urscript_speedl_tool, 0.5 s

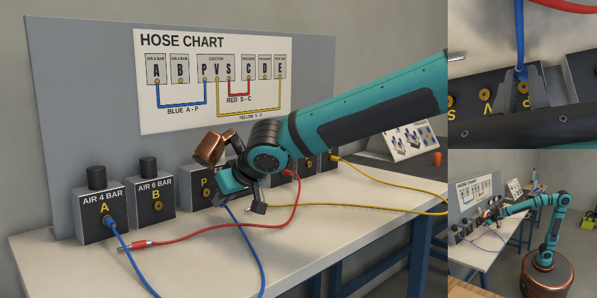R -14 300 780, -44 70 57, -79 0 -61, 15. Camera 350, -1 22 98, 100 2 0

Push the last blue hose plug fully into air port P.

speedl(in_tool([-0.027, -0.018, 0.008, 0.00, 0.04, 0.00]), a=5)
rq_move(255)
